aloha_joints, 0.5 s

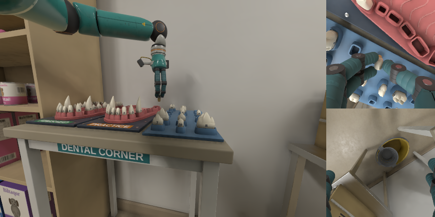R joints 142 58 -79 102 121 -98 -13, 434 -72 196, 0 0 -100, 0 100 0, 126, tips 0 -75 146, 12 74 147, -12 74 147. L joints 135 101 -101 104 -72 90 88, 465 406 86, 0 -1 -100, 50 86 -1, 5, tips 0 11 146, 12 -11 147, -12 -13 147. Torso joints 378. Base. Head 46 8. Camera 159 66 89, 69 71 -14, 72 -70 0
[2.354, 1.771, -1.758, 1.815, -1.258, 1.567, 1.538, 0.04, 0.000, 0.011, 0.146, 0.012, -0.011, 0.147, -0.012, -0.013, 0.147, 2.482, 1.017, -1.372, 1.774, 2.110, -1.704, -0.230, 1.00, 0.000, -0.075, 0.146, 0.012, 0.074, 0.147, -0.012, 0.074, 0.147, 0.378, 0.000, 0.000, 0.000, 0.800, 0.145]

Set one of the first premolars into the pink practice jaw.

[2.439, 2.134, -1.783, 1.920, -1.334, 1.710, 2.271, 0.00, 0.000, 0.008, 0.145, 0.012, -0.008, 0.146, -0.012, -0.010, 0.147, 2.484, 1.016, -1.372, 1.773, 2.110, -1.706, -0.229, 1.00, 0.000, -0.075, 0.146, 0.012, 0.074, 0.147, -0.012, 0.074, 0.147, 0.378, 0.000, 0.000, 0.000, 0.799, 0.145]
